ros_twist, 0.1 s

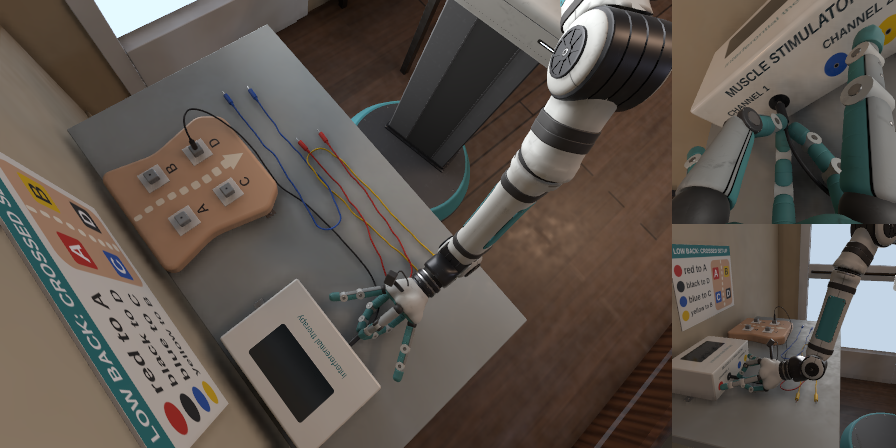R 739 221 39, 93 -18 -33, -32 6 -95, 4, tips 0 -8 145, 95 -31 143, 7 9 145, -6 8 145, -100 -33 140. Base. Camera 828 104 804, -29 -10 -95, -64 76 11

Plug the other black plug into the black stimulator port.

twist: {linear: {x: 0.011, y: -0.004, z: 0.000}, angular: {x: 0.00, y: -0.04, z: 0.00}}
gripper: {position: 0.000}
thumb: {thumb_x: 0.000, thumb_y: 0.000, thumb_z: 0.000}
index: {index_x: 0.000, index_y: 0.000, index_z: 0.000}
middle: {middle_x: 0.000, middle_y: 0.000, middle_z: 0.000}
ring: {ring_x: 0.000, ring_y: 0.000, ring_z: 0.000}
little: {little_x: 0.000, little_y: 0.000, little_z: 0.000}
cmd_vel: {linear: {x: 0.000, y: 0.000}, angular: {z: 0.00}}
